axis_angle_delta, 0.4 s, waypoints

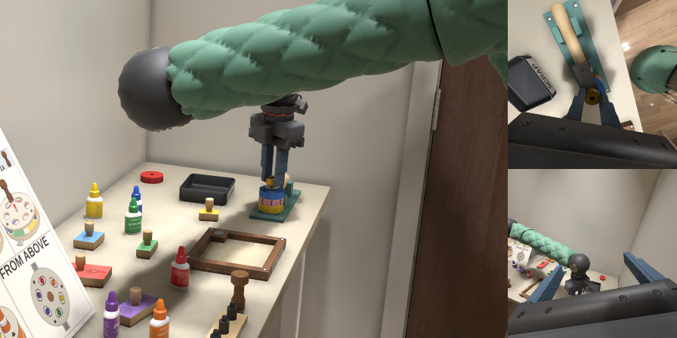R 656 -157 407, 65 76 -7, 72 -59 36, 110. L 747 9 79, -1 0 -100, -100 2 1, 26. Base. Camera -376 1158 580, 69 -67 -29, -68 -73 7

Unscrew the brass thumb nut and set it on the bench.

right position: 0.0 0.0 0.0; rotation: -0.62 -0.78 -0.11 0.1
left position: 0.0 -0.1 0.0; rotation: 0.01 -0.01 1.00 49.6; gripper: 0.0
base: 0.0 0.0 0.0
